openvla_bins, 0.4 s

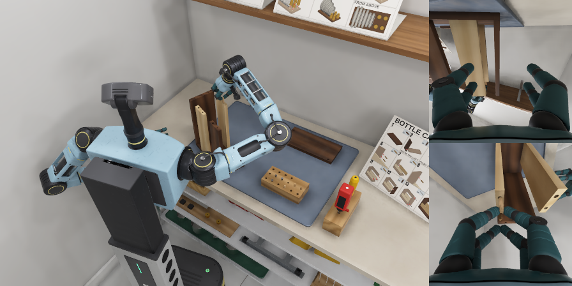R 29 -210 1565, -20 33 92, -86 39 -33, 4, tips 19 -8 131, 19 12 131, -19 6 130, -19 -7 130. L -206 -20 1707, 85 -42 32, -53 -57 63, 86, tips 19 51 131, 19 -51 131, -19 -51 131, -19 51 131. Base. Camera 1291, -8 -70 -71

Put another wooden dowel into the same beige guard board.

129 131 133 125 126 130 0 128 128 128 128 128 128 128 128 128 128 128 128 128 128 128 128 128 128 197 128 128 128 128 128 128 128 128 128 128 128 128 128 128 128
